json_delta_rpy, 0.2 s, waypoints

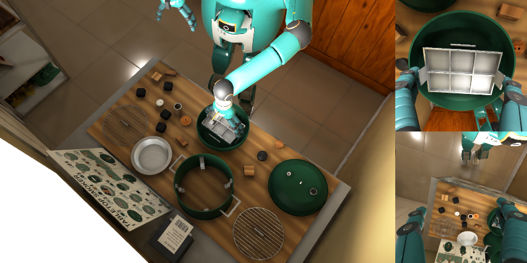R 330 -171 1203, 0 0 -100, 0 100 0, 126, tips 0 -75 146, 12 74 147, -12 74 147. L 577 104 982, 0 0 -100, -33 -94 0, 126, tips 0 82 141, 12 -81 143, -12 -81 142. Base. Camera 1114 265 2087, -38 -20 -90, -34 94 -6

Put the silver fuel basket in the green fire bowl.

{"right": {"position": {"x": 0.1, "y": 0.1, "z": -0.2}}, "left": {"position": {"x": 0.4, "y": -0.4, "z": -12.0}, "thumb": {"thumb_x": 0.0, "thumb_y": -16.3, "thumb_z": 6.6}, "index": {"index_x": 0.0, "index_y": 12.3, "index_z": 4.9}, "middle": {"middle_x": 0.0, "middle_y": 12.3, "middle_z": 4.8}}}
